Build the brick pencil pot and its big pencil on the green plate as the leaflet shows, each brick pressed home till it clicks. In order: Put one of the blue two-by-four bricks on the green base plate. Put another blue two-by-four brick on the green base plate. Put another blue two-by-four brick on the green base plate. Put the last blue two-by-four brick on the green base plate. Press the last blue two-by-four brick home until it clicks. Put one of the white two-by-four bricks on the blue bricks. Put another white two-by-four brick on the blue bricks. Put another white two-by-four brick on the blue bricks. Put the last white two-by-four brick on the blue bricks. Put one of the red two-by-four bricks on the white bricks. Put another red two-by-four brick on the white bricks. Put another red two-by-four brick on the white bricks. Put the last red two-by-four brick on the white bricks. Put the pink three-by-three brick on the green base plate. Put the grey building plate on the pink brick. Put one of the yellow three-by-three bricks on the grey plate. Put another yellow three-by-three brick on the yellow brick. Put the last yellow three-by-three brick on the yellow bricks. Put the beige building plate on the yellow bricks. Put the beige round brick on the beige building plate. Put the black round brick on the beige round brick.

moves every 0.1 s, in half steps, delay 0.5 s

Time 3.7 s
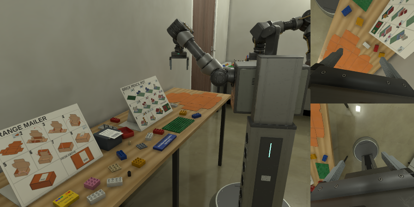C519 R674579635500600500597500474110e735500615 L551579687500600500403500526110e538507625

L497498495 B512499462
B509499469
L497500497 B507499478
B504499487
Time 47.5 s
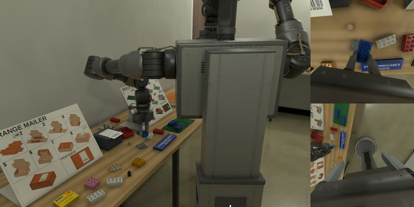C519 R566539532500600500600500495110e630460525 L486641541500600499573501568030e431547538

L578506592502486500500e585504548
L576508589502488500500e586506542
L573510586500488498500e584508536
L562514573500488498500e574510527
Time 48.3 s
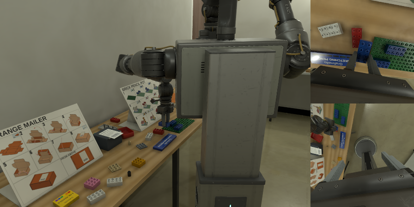C519 R566539532500600500600500495110e630460525 L518645580500600499558501581030e465549561

hold
hold
L499498498501500502500
L496496499503500503500
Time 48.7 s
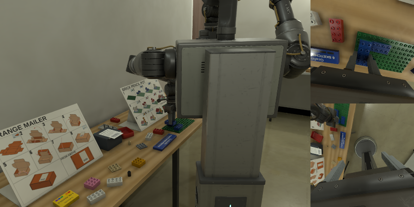C519 R566539532500600500600500495110e630460525 L524647586500600500555500584030e474551563

L496498499503500505500
L496500499503500505500
L500500500503500503500
L500498500503500503500
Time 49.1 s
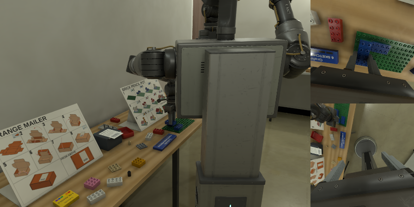C519 R566539532500600500600500495110e630460525 L523647586500600500555500584030e474551563

hold
L500500500
hold
hold
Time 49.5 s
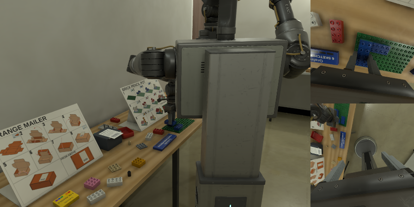C519 R566539532500600500600500495110e630460525 L523646586497600503555499584030e475550564

hold
L502502499
L502506499
L502516499
L502522499
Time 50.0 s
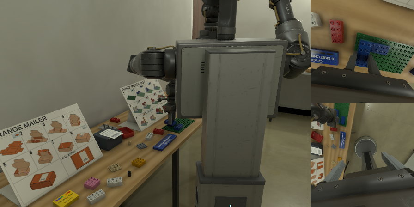C519 R566539532500600500600500495110e630460525 L523646586496600503555500584030e475550564

L504524499
L504522501
L504516501
L502512500
L500508500
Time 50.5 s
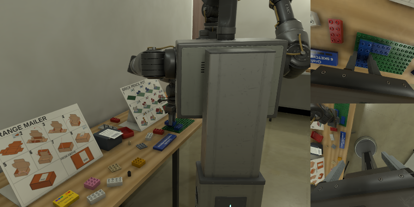C519 R566539532500600500600500495110e630460525 L523649586496600503555500584030e476552564

L500508500
hold
hold
hold
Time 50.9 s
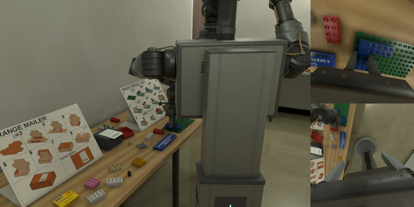C519 R566539532500600500600500495110e630460525 L524653586496600503555500584030e478555564

L500506500500500500511
hold
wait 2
L500494500
L500484498
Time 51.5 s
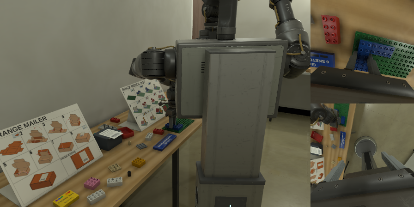C519 R566539532500600500600500495110e630460525 L524653586496600503555499584030e478555564

L500472500
L500466500
L500470500
hold
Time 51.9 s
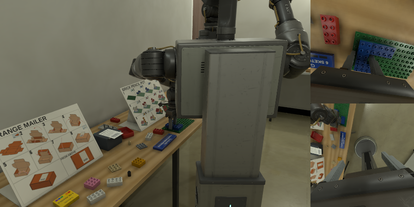C519 R566539532500600500600500495110e630460525 L524654586496600503555500584041e478555563

hold
hold
L493500504498500500460
L485500509
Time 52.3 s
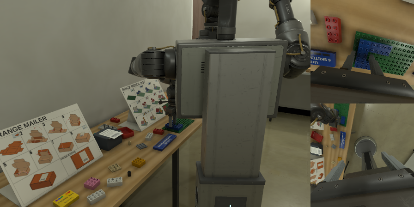C519 R566539532500600500600500495110e630460525 L524648586496600504555499584041e477552564

L483502512
L485506509
L493510504
L498512501
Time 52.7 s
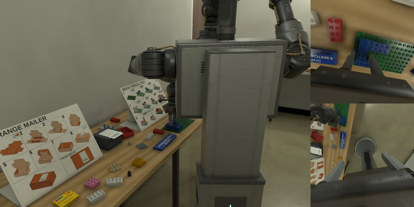C519 R566539532500600500600500495110e630460525 L523647586496600503555500584041e476551564

L500518500
L500522500
L500528500
L500532500
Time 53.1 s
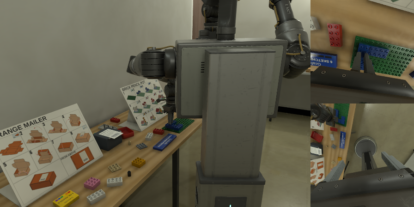C519 R566539532500600500600500495110e630460525 L521648588496600503555500584000e475552563

L500530500500500500500
L500528500
L500518500
L500506500
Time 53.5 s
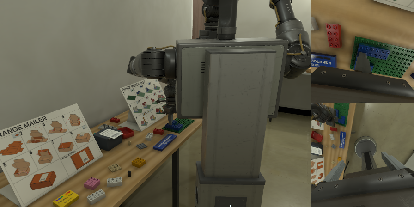C519 R566539531500600500600500495110e630460525 L521650588496600503555500584000e475553563

L500504500
hold
hold
L500482500502500500540e499480504
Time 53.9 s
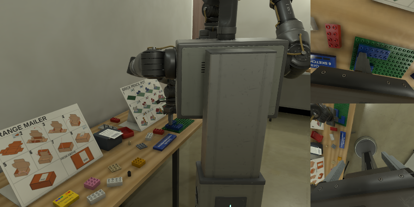C519 R566539531500600500600500495110e630460525 L521650588496600503555499584000e475553563

L500460500
L500432500
L500416498e494430507
L500408500e497412505
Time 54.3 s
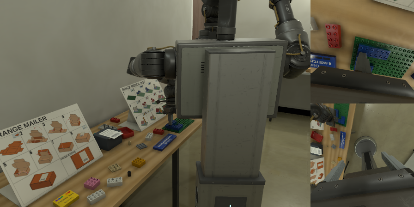C519 R566539532500600500600500495110e630460525 L521650588496600503555500584000e475553563

Re500498502 L500416500e500412502
L500432500e498430500
L500450500e500448498
L500472500e502470499
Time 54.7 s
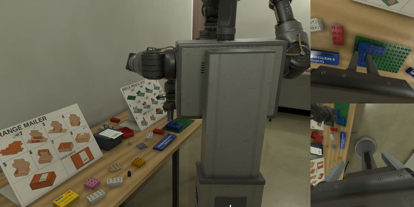C519 R566539532500600500600500495110e630460524 L521638588496600504555499584038e473543564

hold
hold
hold
hold
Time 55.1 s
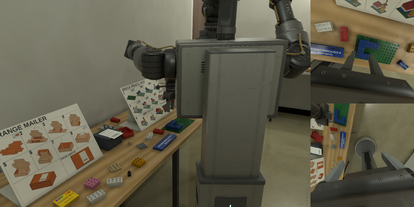C519 R566539532500600500600500495110e630460525 L521624588496600504555499584040e473529564

B501500494
B502500484
B502500471
L504500501 B503500460
B505500449
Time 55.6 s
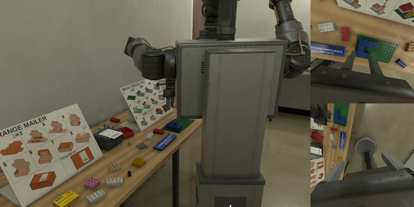C519 R566539532500600500600500495110e630460525 L521622588496600503555499584040e473527564

R504500499 L506498500 B506500441
L504500501 B506500434
L502500500500502500500 B506500428
B507499424
